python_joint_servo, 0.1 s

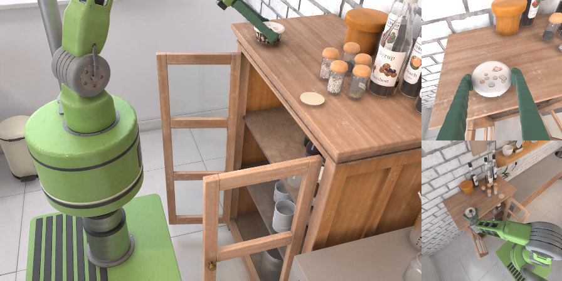R joints -29 19 110 104 -28 -81, 743 213 1304, 76 -10 -65, -12 -99 0, 114. Torso joints 155. Camera 136 -1078 1898, 23 75 -62, 96 -28 2
arm.servo_j([-0.513, 0.327, 1.925, 1.822, -0.488, -1.410])
arm.gripper.move(0.114)
torso.move(0.155)

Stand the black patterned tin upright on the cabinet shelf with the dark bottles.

arm.servo_j([-0.520, 0.304, 1.915, 1.886, -0.510, -1.471])
arm.gripper.move(0.107)
